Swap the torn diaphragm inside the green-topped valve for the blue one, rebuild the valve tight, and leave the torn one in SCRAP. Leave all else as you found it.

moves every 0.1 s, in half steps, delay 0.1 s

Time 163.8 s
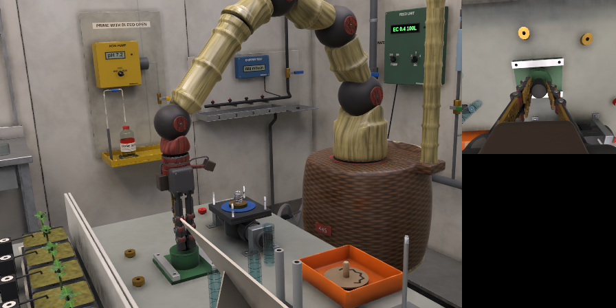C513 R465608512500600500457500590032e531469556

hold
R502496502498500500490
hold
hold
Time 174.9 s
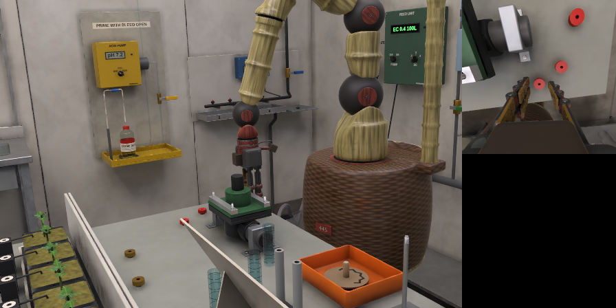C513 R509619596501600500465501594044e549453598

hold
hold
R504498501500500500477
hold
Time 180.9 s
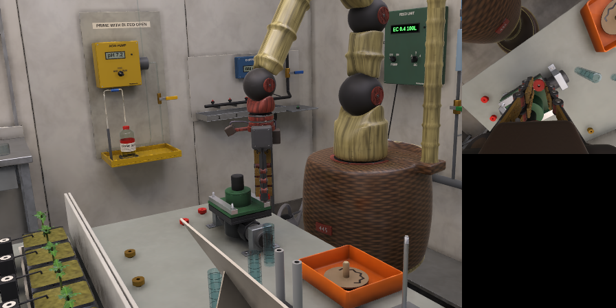C513 R517593546500600499484499401025e571442583

R502500502502632500500
R504500501500630500500
R504500501500630500500
R502500500500632500500
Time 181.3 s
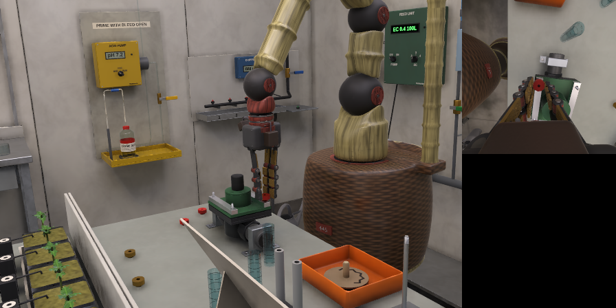C513 R517593546500600500413500451025e571442583

R502500500502632500500
R502500500500632500500
R502500500500630500500
R502500498500630500500
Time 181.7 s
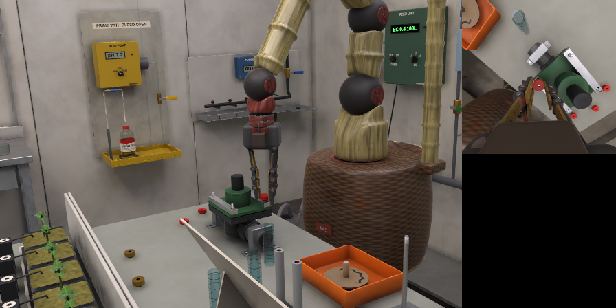C513 R517593546500600500407500537025e571442583

R500500498500632500500
R500500498500632502500
R500500498500632502500
R498500498500630502500
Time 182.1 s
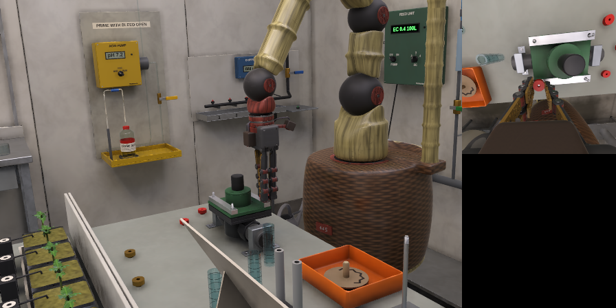C513 R518593546500600500470500596025e570442583

R498500500500632502500
R498500500500632502500
R498500500500632502500
R496500501500630502500
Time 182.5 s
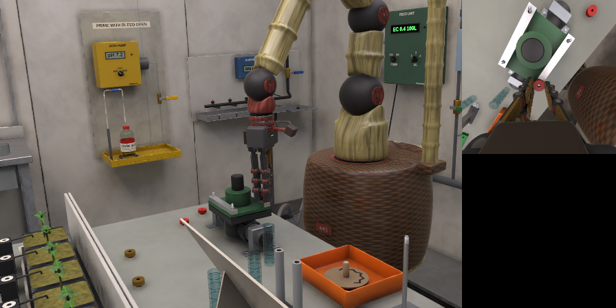C513 R518593546500600500546500589025e570442583

R496500503500630502500
R496500503500630500500
R496500503500632500500
R498500502502632502500
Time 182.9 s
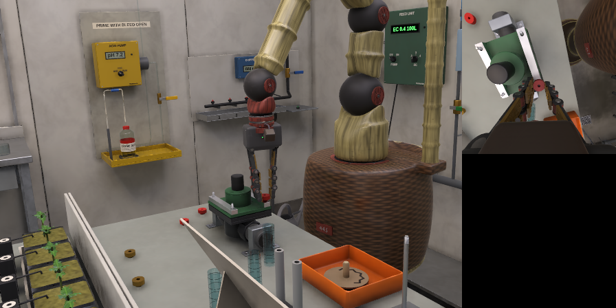C513 R517593546500600500600500509025e570442583

R498500502502622502510
R499500504500582500509
hold
hold
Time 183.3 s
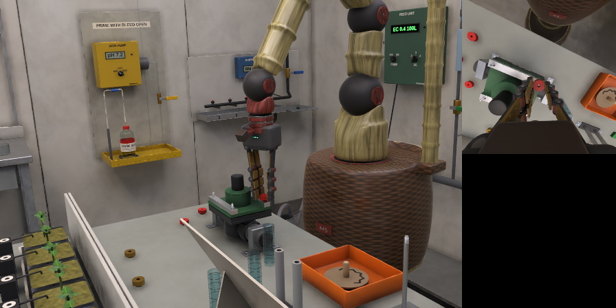C513 R517593546500600500578500437025e570442583

hold
hold
R502498502
hold
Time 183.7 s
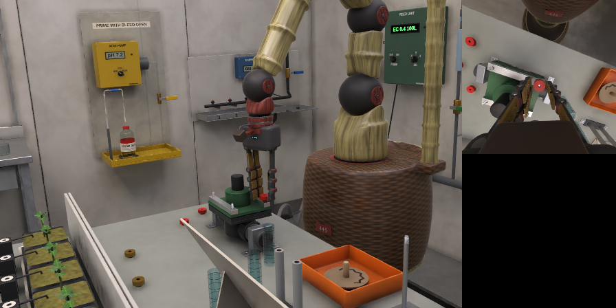C513 R517593546500600500575499434034e570442583

R500498502
hold
hold
hold
R501496504500452500500
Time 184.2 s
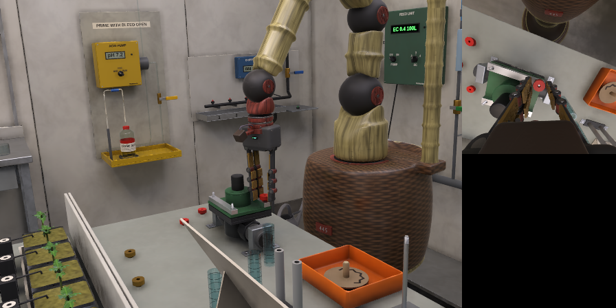C513 R517593546500600500575500434034e570442583

R501496504500402500500
R500496502500372500500
R502498502500370500500
R501498504498370500500
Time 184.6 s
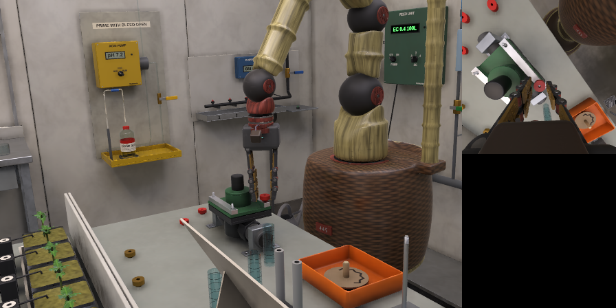C513 R517593546500600500600500494034e570442583

R501496504498372498500
R501496504500372498500
R500496502500370500500
R500498502498370500500
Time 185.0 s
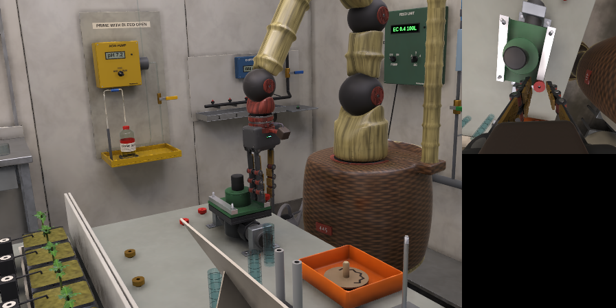C513 R517593546500600500568500574034e570442583

R500496502498372498500
R501496504500372498500
R499496504500370500500
R500498502498370500500
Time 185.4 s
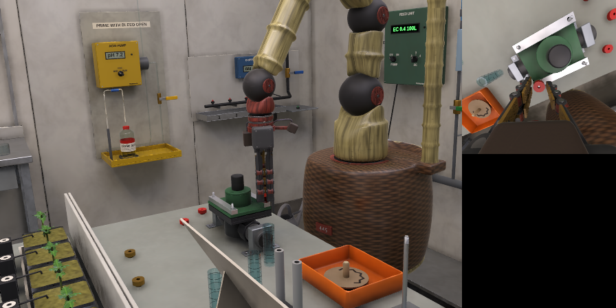C513 R517593546500600500485500599034e570442583

R500498502498370500500
R500496502500372500500
R500496502500372500500
R500496502500370500500
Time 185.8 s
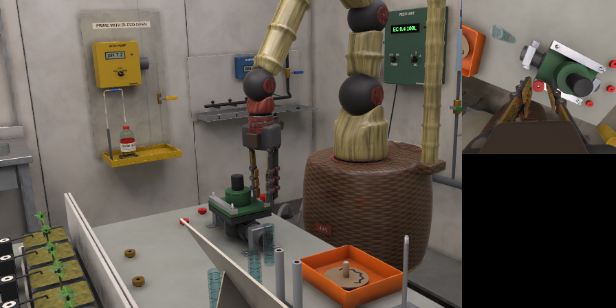C513 R517593546500600500413500550034e570442583

R500498502500370498500
R500498502498370498500
R500498502498372500500
R502496502498372500500
